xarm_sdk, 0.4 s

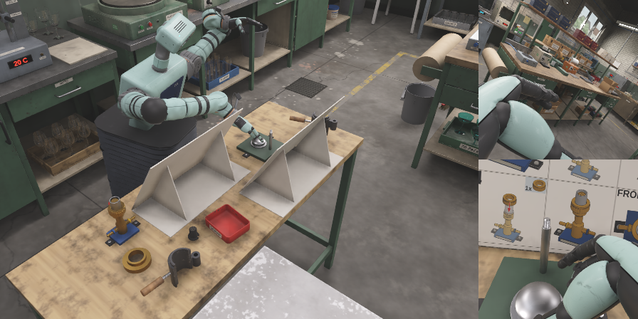R 615 -91 62, 34 50 -80, 82 -57 0, 48, tips 13 -2 105, 13 81 105, 5 36 62. L 421 296 334, 88 -43 -20, -45 -89 -6, 81, tips 13 10 103, 18 -89 104, 3 -89 105. Base. Camera 1140 -1339 1000, -34 71 -62, 90 43 0
right.set_servo_cartesian([615.2, -91.2, 61.9, -179.9, -37.0, 55.4])
right.set_gripper_position(505)
right.move_thumb(12.9, -1.8, 104.7)
right.move_index(13.0, 81.0, 105.4)
right.move_middle(5.3, 36.4, 62.1)
left.set_servo_cartesian([420.9, 295.9, 333.8, -162.2, -78.1, -44.2])
left.set_gripper_position(850)
left.move_thumb(12.7, 10.3, 103.3)
left.move_index(17.8, -89.0, 104.3)
left.move_middle(3.4, -89.5, 105.3)
base.move(0.0, 0.0, 0.0)

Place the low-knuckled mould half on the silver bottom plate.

right.set_servo_cartesian([598.7, -102.1, 146.8, -179.6, -31.8, 43.7])
right.set_gripper_position(508)
right.move_thumb(12.8, -1.7, 104.6)
right.move_index(13.2, 80.3, 105.4)
right.move_middle(5.3, 36.5, 62.2)
left.set_servo_cartesian([420.9, 295.5, 333.9, -162.0, -78.1, -44.4])
base.move(-0.1, 0.0, 0.0)
